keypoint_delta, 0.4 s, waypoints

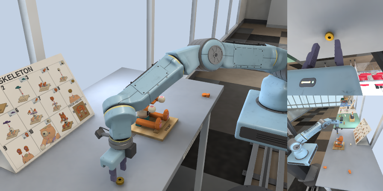R -66 550 624, 0 100 0, 46 0 89, 42. Camera 599, 0 44 90, 100 0 0

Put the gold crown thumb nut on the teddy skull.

R498527499501500498501501498
